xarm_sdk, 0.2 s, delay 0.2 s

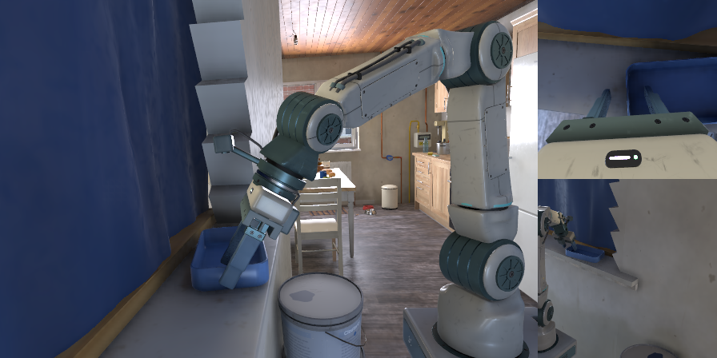R 497 227 34, 52 10 -85, 19 -98 0, 60. Camera 395 675 219, 9 -98 -15, -99 -9 -5
arm.set_servo_cartesian([497.3, 226.5, 34.2, 180.0, -32.1, 11.0])
arm.set_gripper_position(466)

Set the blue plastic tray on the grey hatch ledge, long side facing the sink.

arm.set_servo_cartesian([498.3, 226.9, 26.7, 180.0, -32.1, 11.1])
arm.set_gripper_position(157)
